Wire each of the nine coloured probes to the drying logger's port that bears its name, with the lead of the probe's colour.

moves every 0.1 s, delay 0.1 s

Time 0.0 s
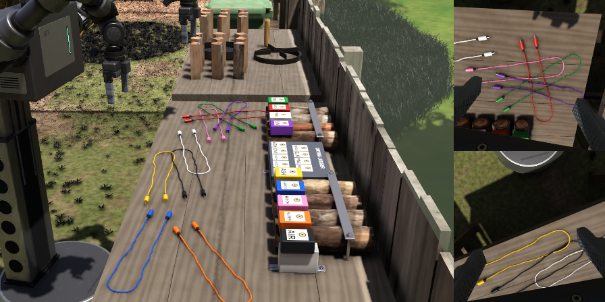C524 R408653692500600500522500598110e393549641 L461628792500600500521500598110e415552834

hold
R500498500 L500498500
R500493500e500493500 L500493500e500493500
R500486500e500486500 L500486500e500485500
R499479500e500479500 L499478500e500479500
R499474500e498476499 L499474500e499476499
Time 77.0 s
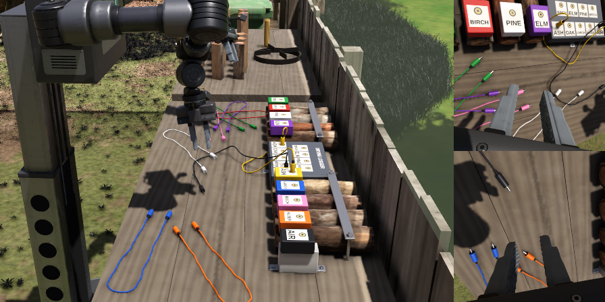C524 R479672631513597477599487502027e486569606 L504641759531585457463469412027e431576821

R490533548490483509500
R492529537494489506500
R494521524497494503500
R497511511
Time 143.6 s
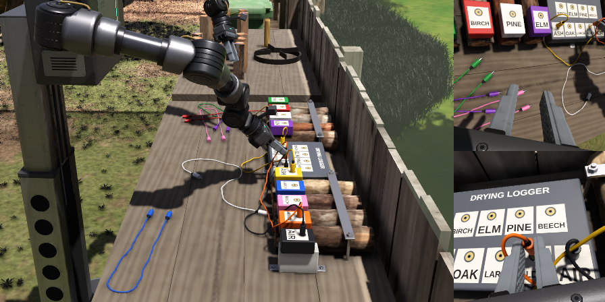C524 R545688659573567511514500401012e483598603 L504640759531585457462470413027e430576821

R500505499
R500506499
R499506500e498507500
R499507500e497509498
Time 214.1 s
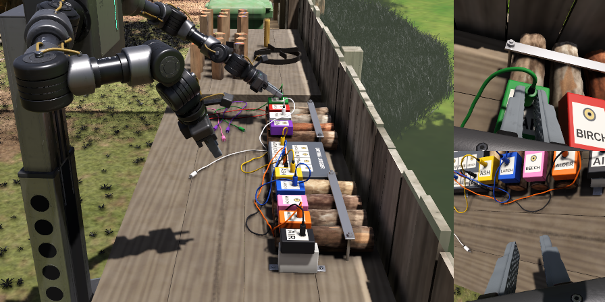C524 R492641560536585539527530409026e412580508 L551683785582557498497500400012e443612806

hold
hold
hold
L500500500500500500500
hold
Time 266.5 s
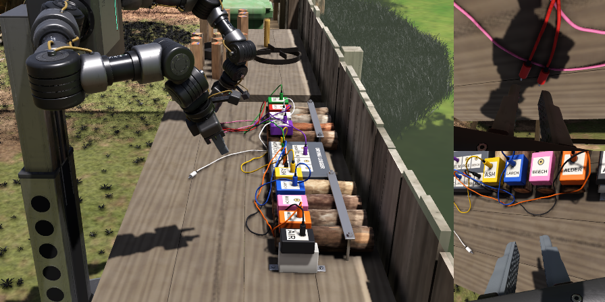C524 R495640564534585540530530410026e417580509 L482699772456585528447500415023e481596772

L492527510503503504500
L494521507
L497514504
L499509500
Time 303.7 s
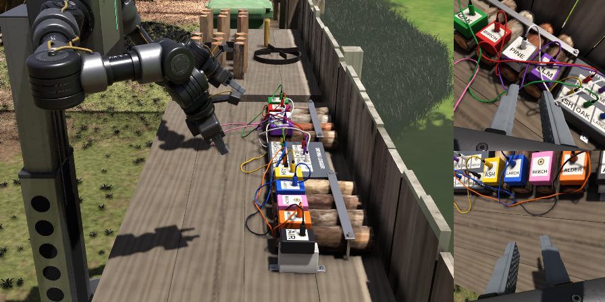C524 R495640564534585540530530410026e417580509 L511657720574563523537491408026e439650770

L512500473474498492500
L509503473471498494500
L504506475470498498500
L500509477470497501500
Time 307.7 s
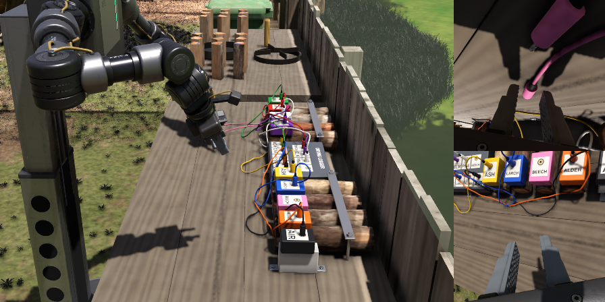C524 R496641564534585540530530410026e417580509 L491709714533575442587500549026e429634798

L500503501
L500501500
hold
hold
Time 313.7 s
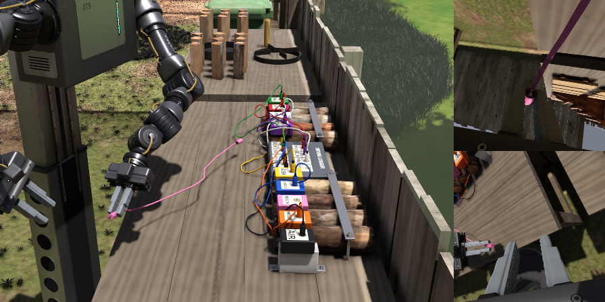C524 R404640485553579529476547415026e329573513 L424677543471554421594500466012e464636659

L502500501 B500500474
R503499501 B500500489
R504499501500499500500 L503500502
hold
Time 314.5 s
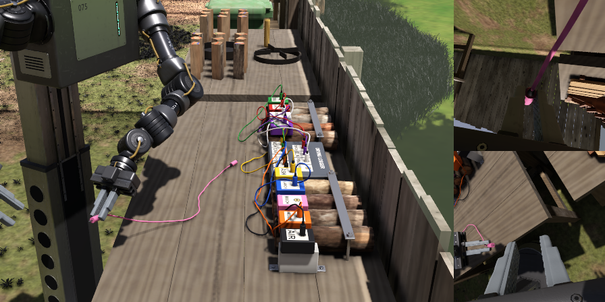C524 R396640484555579527473547416026e322574516 L419677542467554423592500461012e464636655

hold
hold
hold
hold
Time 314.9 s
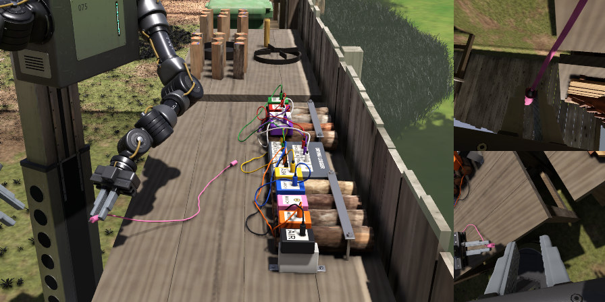C524 R396641484555579527472547416026e322574516 L419677542467554423592500461012e464636655

L509497506499501496500
L520494513499502492500
L537490522499503484500
L548487528498504478500
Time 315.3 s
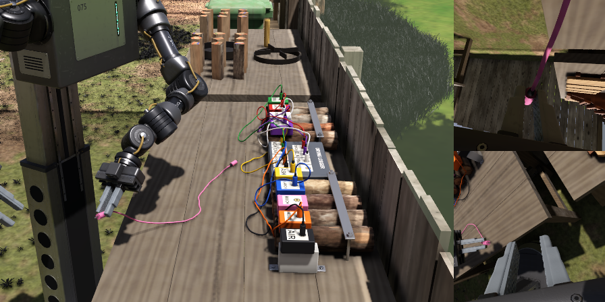C524 R396641484555579527473548416026e322574516 L427675546472557423591489459012e471634659

L551486530498506474500
L548487529499507471500e542474516
L542488525501508470500
L538489522502508470500
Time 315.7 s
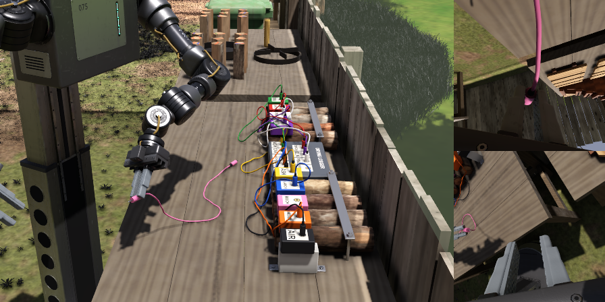C524 R396640484555579527472547416026e322574516 L446670558488563423576456452012e488625666

L535490520504509470500
L533491520505509470500
L531492519506509471500
L531492518507509471500
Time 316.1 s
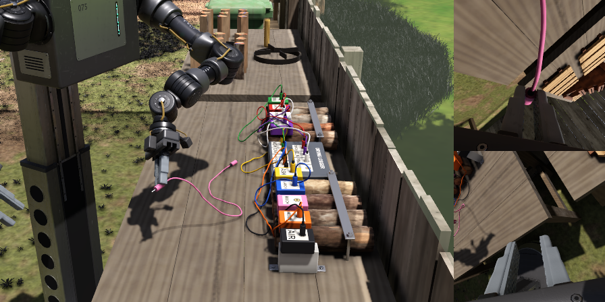C524 R396641484555579527472547416026e322574516 L459666566506569428545433441012e496614667

L530492517508510471500e510466491
L528492517510510472500
L529492517511510473500
L529492517512510474500
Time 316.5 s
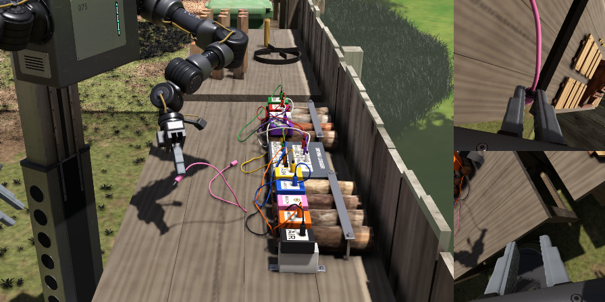C524 R396641484555579527472547416026e322574516 L471663573524572435508431428012e500601664

L531493518513510474500
L532493518515509475500
L535495520516509475500
L538497521517510476500
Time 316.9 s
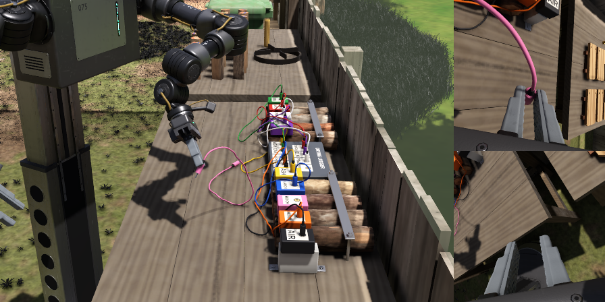C524 R396641484555579527472547416026e322574516 L484660580542572444475450417012e500591660

L545500524518510476500e504478499
L550503526519509478500e505479502
L555507528518508479500
L556510527517508482500
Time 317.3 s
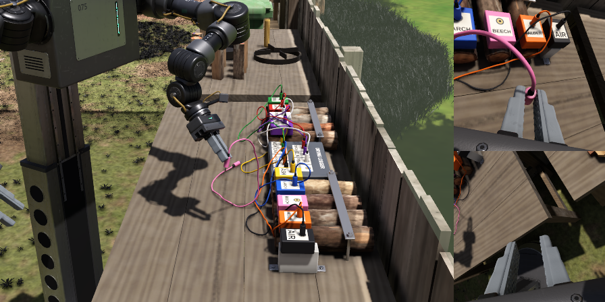C524 R396641484555579527473547416026e322574516 L504661590557569456453483413012e503583661

L545510522512505488500
L531506516507503494500
L515503508
L505501503
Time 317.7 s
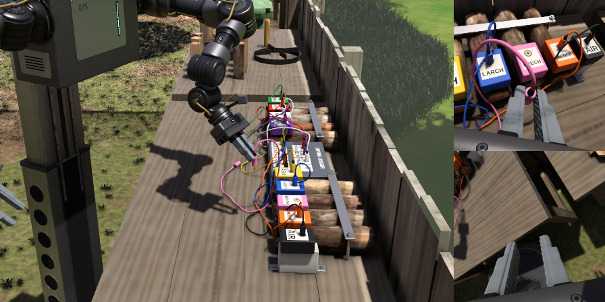C524 R396640484555579527472547416026e322574516 L518664597563567461447500415012e507581667

L499500500500500500500
L499500500
hold
hold
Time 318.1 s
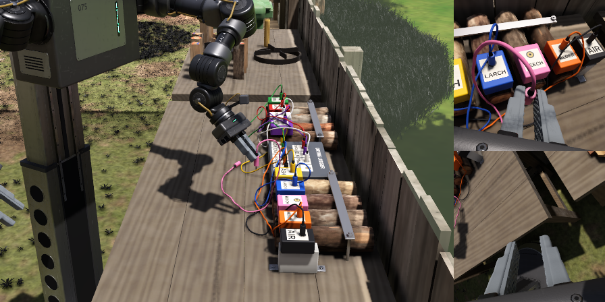C524 R396641484555579527472547416026e322574516 L518664597563567461447500415012e507581667

L505500498
L511500494
L521499489
L528499485
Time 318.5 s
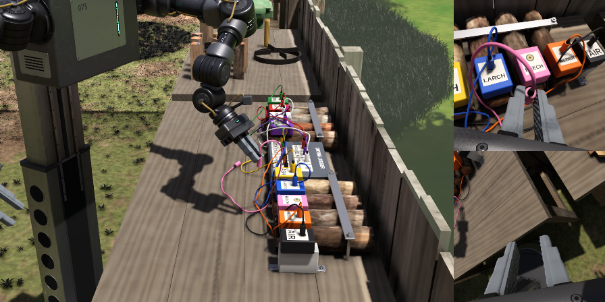C524 R396640484555579527472547416026e322574516 L522664595563567461447500415012e507581667

L535501481
L537504480500500499500e497499493
L535512480
L530519481
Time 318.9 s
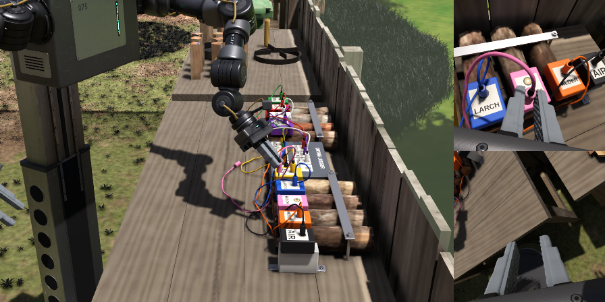C524 R396640484555579527472547416026e322573516 L537666587563567461447500415012e505582665

L522523484
L516522488
L510518492
L507514495
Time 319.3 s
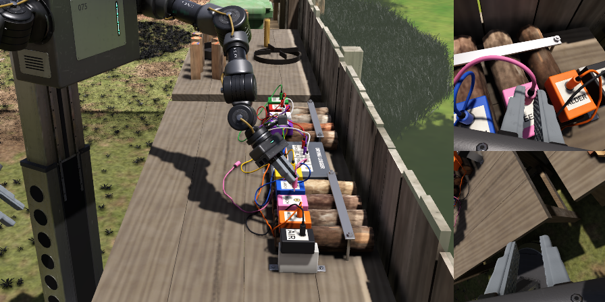C524 R396641484555579527472547416026e322573516 L544675582563567461447500415012e501590661

L503509498
L501506499
L499505500
L500504500
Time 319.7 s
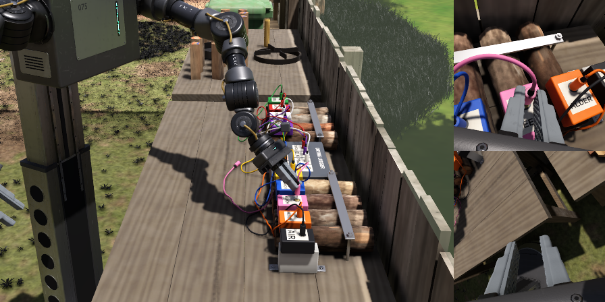C524 R396641484555579527472547416026e322573516 L545678581563567461447500415012e499593659

L500504501
L500505501
L500506501
L500506500
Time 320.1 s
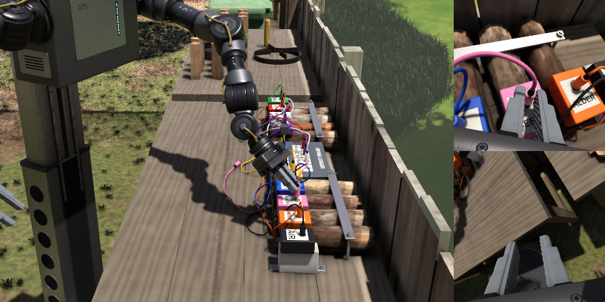C524 R396640484555579527472547416026e322573516 L545679581564567461447500415012e499594659

hold
hold
hold
L500507500
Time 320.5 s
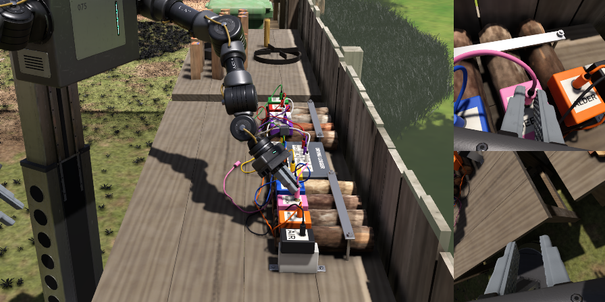C524 R396641484555579527473547416026e322573516 L545680581564566461447500415012e499595659

L500509500
L500512500e497512501
L500514501e498515503
L500517501
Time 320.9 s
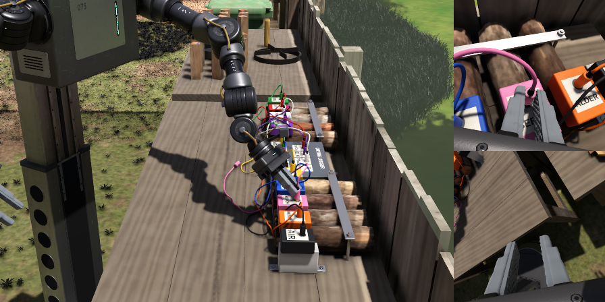C524 R396640484555579527473547416026e322574516 L545682581565565461448500415012e498598660

L500517500
L500517501
L500516501
L500513501
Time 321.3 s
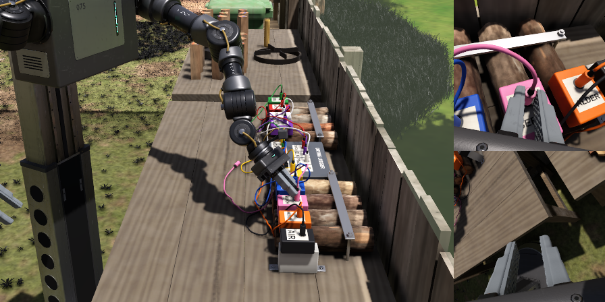C524 R395640484555579527473547416026e322574516 L545682581566564460448500415012e498599660

L500510501
L500506501
L500503501
hold
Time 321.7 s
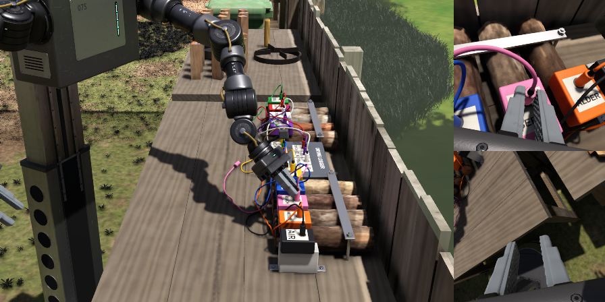C524 R396641484555579527473547416026e322574516 L545682581564566461447500415012e499598660

hold
hold
L500500500500500500500
hold
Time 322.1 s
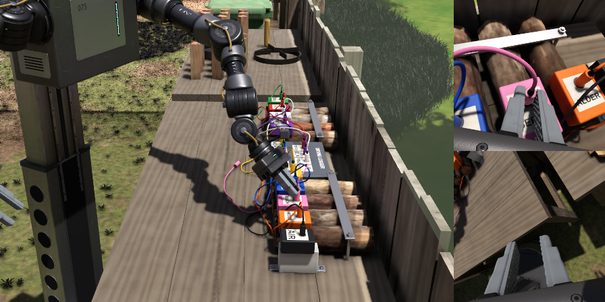C524 R396640484555579527472547416026e322574516 L545682581564566461447500415012e499598660

hold
hold
R505502508501501501500 L500500500500500500515
R513504518502503502500 L500500501
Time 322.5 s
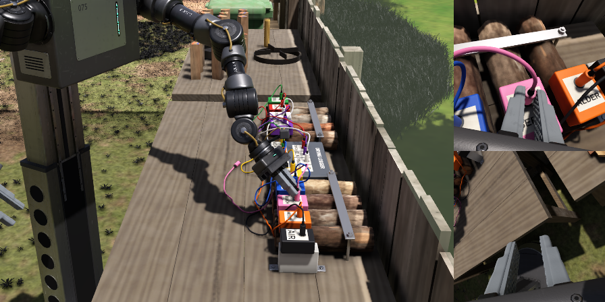C524 R397641485554579527472548417026e322574516 L545682581564566461447500415012e499598660

R523506532504507503500 L497498502
R531508543506510505500 L494495505500500501500
R536509552508512506500 L490490507
R539511556509514507500 L487484510
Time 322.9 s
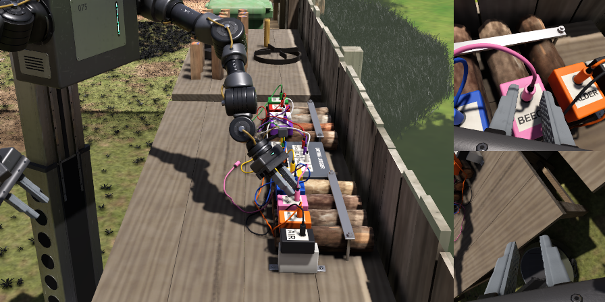C524 R408644500552581527459551425026e321573516 L543680582563567461447500415027e501596662

R540511556510516508500 L483476511
R541511556511519509500 L479469514500501501500
R540511555512521510500 L480462523500501502500
R538511554513523511500 L482459535501502504500
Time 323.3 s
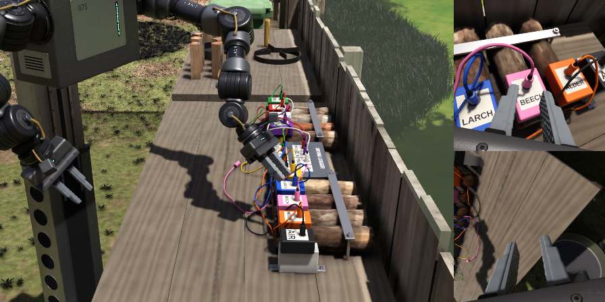C524 R424649523549584526436554446026e330579512 L535668588562567460447499416027e507586669

R536510551513524512500e546520488 L488465550501504506500e526465548
R535509550512525512500 L494474562501505507500
R534509547511525512500 L499483569500506508500
R533509546511525512500 L501486570500506510500
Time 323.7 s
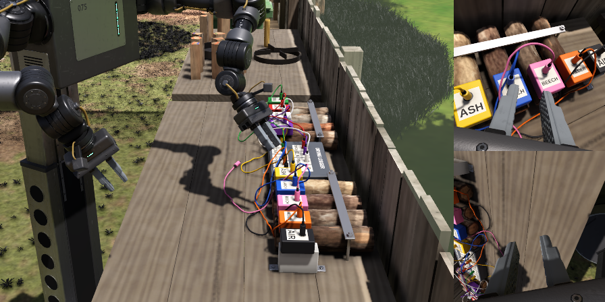C524 R438653543543587524414548481026e351588508 L531657611554572457441495419027e517574692

R532509544511525512500 L501487570500507511500
R531509545511526511500 L500487570501508512500
R531509546511526511500e565514509 L499487570500509512500e495487592
R533509548510526511500e570510514 L499487570500509513500
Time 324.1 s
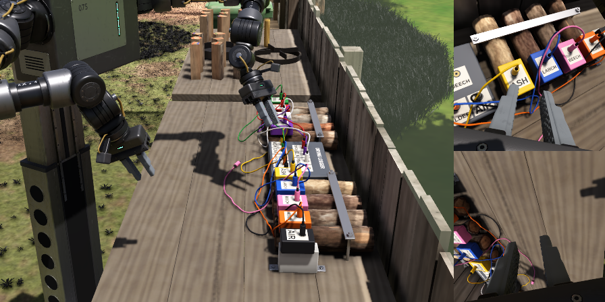C524 R451657561538590524408534519026e376595510 L532651639537580452435486426027e519569728

R536510550509526511500e575502520 L499487571500509512500
R538511553509526511500e576496526 L500487571500508511500
R539511554508524510500e574494532 L501487571500507509500
R539511555507522509500e570501540 L500487570500506508500
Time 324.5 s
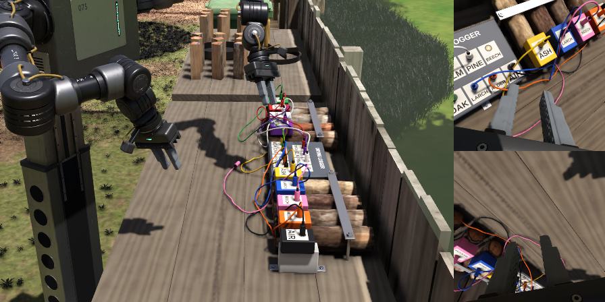C524 R467661582532592522417516553026e406595520 L531646667520584449430476433027e509566760

R539511556506520508500e566498544 L499487568500505507500
R539511555505518507500e559496546 L499488562500504506500
R537511552504515506500 L499492549
R534510548503512505500 L500495533501501502500
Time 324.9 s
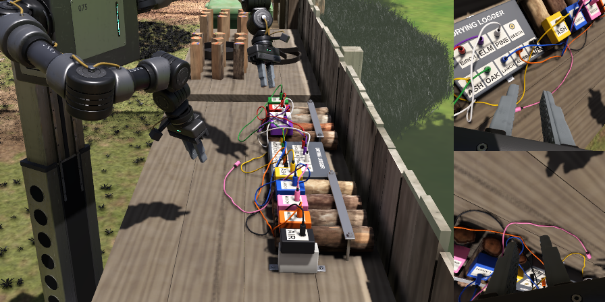C524 R483666604528594521432504573026e430594539 L531641691511584448428470437027e494568780

R527508537502508503500 L500498517
R519505524502505501500 L500499505500501501500
R508502510
R502500503
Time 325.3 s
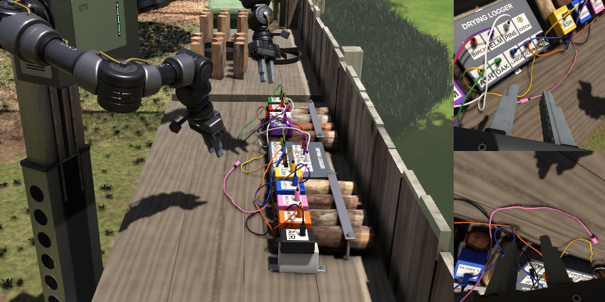C524 R491668615527594521438500579026e439597551 L531641696509585448428469438027e491569783

hold
L500499500
hold
hold
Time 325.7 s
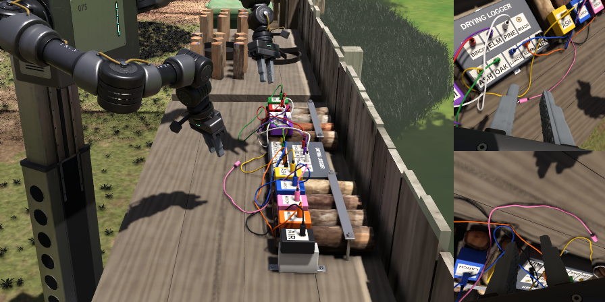C524 R491668616527594521438500579026e439597551 L531640696509585448428469438027e492569783

B500500501
B500500508
B500500521
L499500502 B500500537
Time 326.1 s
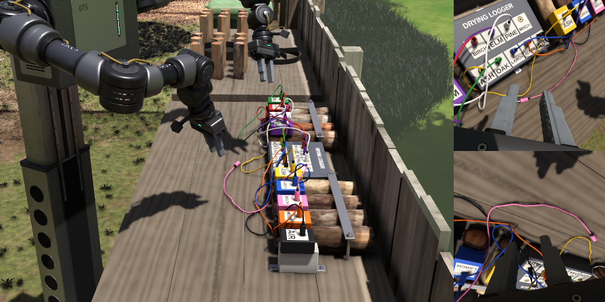C524 R492668618526594522436500577026e442597552 L530640699511585448430470436027e489569786

R500500503 L500500504500499500500 B500500551
B500500561
R500500503 L499500502 B500500568
B500500571
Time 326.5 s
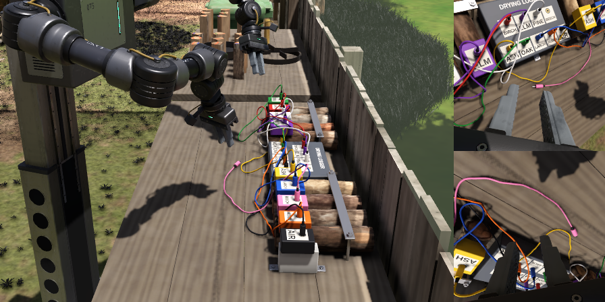C524 R499668640522594526424500564026e461597566 L522641726520585451443469424027e466569804

B500500570
B500500567
B500500560
L500500500 B500500549
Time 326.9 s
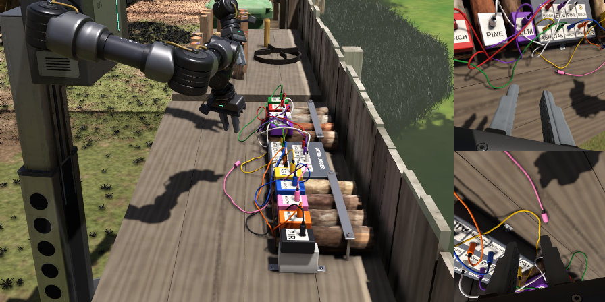C524 R502668664516594530412500548026e480597584 L507641754529585456459469414027e437569818

B500500537
R500500498 L501500498 B500500522
R500500497
R501500496500500500500 L502499496
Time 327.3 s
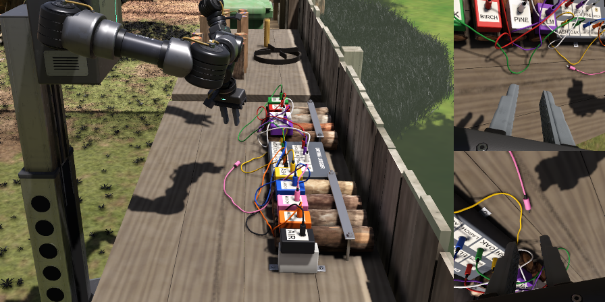C524 R502668674514594531409500541026e486597592 L500641763533585458466469411027e425569822

hold
hold
hold
hold
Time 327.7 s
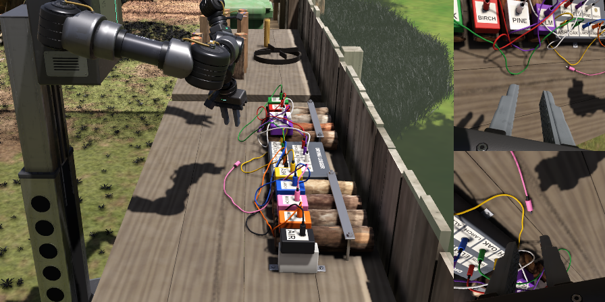C524 R502668673514594531409500541026e485597592 L501641762532585458465470411027e426569822

L499500501
hold
hold
hold
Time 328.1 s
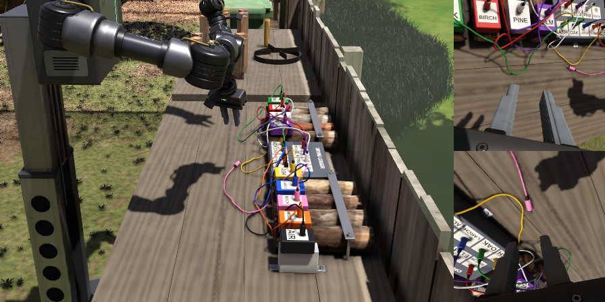C524 R502668673514594531409500541026e485597592 L501641762533585458465470411027e426569822

hold
R500508500
R500517500
R499530499
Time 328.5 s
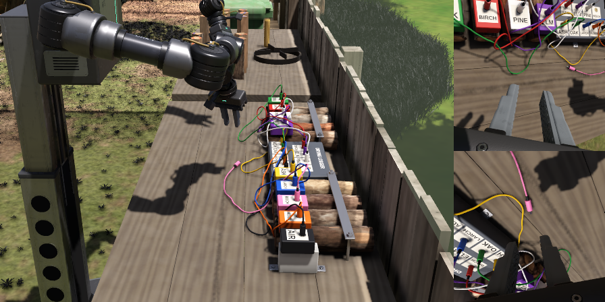C524 R502672673514594531409500541026e485599592 L501641763533585458465470411027e426569822

R500537499
R499535499
R499525499
R500512499
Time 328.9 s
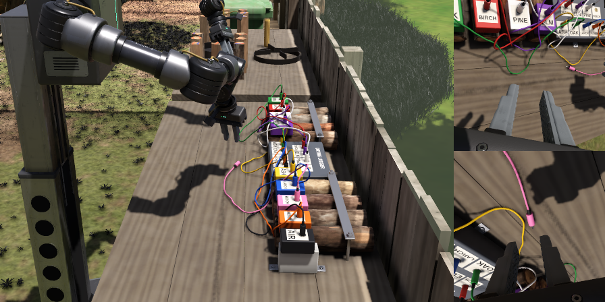C524 R502685672514594531409500541026e482607592 L501641762532585458465470411027e426569822

R500504500
R500500500
hold
hold
R501505502502501499495
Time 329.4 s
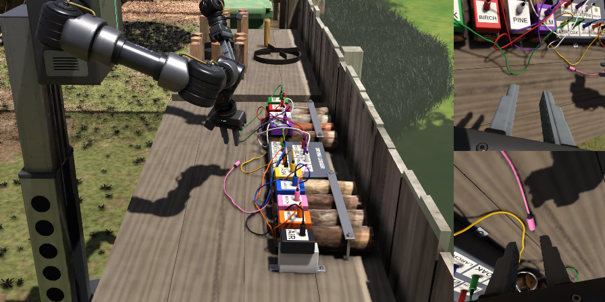C524 R502686672514594531409500541026e482608592 L501641762533585458465470411027e426569822

R502512505505501497500
R502519508511501495500
R504524510516501492500e481531474
R504528511520502491500
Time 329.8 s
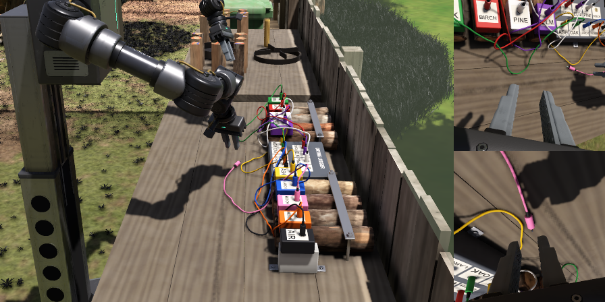C524 R503693676520588543410500543021e477617586 L501641763532585458465469411027e426569822

R505530512521502490500
R505529512515501492500
R506527511508501495500
R504521509
